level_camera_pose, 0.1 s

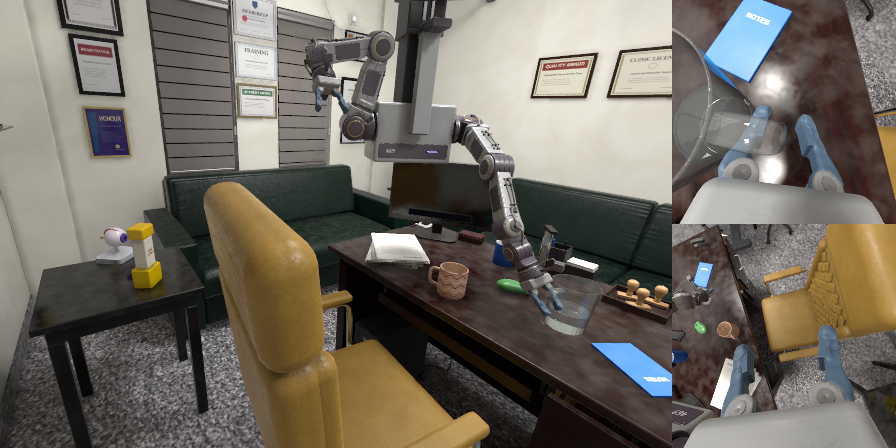R -11 -16 983, 27 78 -56, -88 -3 -47, 72. L 625 489 792, 39 72 -57, -92 24 -32, 28. Base. Camera 578, 1 32 95, 100 -4 0
R497496496527578444412497453072 L656622448539572443408524468028 B500500500

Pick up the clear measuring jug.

L656622448539572443408524468000
